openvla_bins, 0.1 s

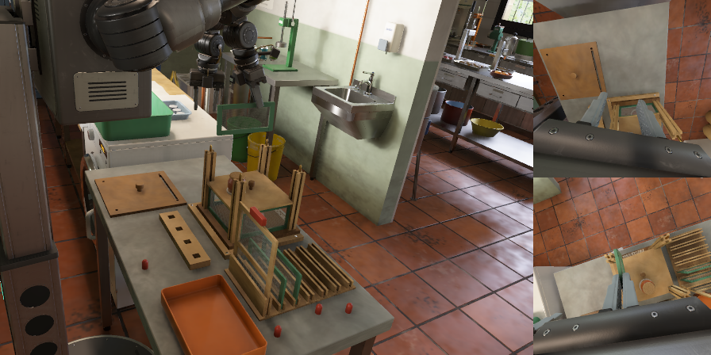R -24 -225 1280, 23 79 57, 41 45 -80, 5. L -208 -240 1441, -13 89 45, 98 4 21, 52. Base. Camera 762, 12 -89 -45

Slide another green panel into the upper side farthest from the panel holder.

124 134 139 130 121 126 0 128 128 128 128 128 128 120 128 128 128
